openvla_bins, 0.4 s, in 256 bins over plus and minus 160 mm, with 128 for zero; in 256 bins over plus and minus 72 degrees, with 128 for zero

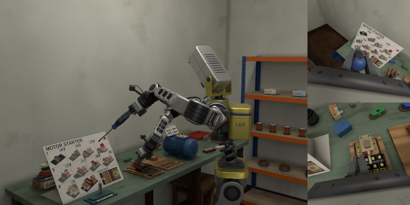R -94 359 2005, -47 70 53, 66 -12 74, 8. L -147 74 1536, -77 59 23, 18 -14 97, 32. Base. Camera 717, 0 -99 -14

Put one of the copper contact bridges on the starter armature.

128 133 129 128 128 128 0 128 128 128 128 128 128 53 128 128 128
